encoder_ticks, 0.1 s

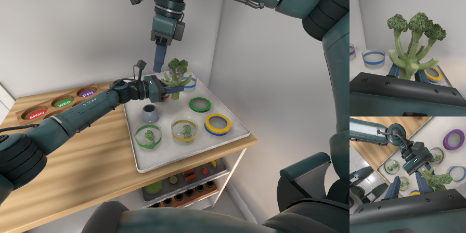R joints 118 36 -99 85 -64 86 -14, 508 -141 1082, 9 22 -97, 89 -45 -2, 42. L joints 73 -2 -82 47 -21 40 -91, 557 -223 964, 0 -99 -10, -100 0 0, 33. Torso joints 331. Base. Head -21 43. Camera 106 -30 1264, 68 -27 -69, -37 -93 0
3395,2460,917,3019,1323,3031,1893,42,2881,2023,1113,2586,1812,2508,1007,33,331,0,0,2048,1804,2540

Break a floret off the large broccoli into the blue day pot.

3379,2415,930,2873,1320,3132,1647,42,2881,2024,1113,2587,1812,2509,1007,20,331,0,0,2048,1804,2540
